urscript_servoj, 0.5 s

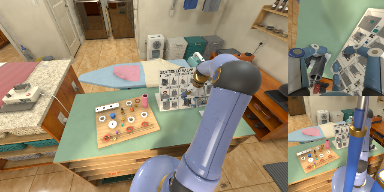R joints 36 30 12 95 -8 55 -17, 495 -219 157, 1 -1 -100, 100 -7 1, 50, tips 0 -33 134, 29 17 134, -29 17 134. Torso joints 575. Base. Camera 20 140 750, 69 -9 -72, -13 -99 0
servoj([0.6238, 0.5212, 0.2136, 1.6572, -0.1346, 0.9666, -0.2970])
rq_move(165)
set_thumb([0.000, -0.033, 0.134])
set_index([0.029, 0.017, 0.134])
set_middle([-0.029, 0.017, 0.134])
set_torso([0.575])
set_base([0.000, 0.000, 0.0000])

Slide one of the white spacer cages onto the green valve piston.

servoj([0.3520, 0.4793, 0.2539, 1.8142, -0.1584, 0.8678, -0.0252])
set_index([0.028, 0.017, 0.134])
set_middle([-0.030, 0.017, 0.134])
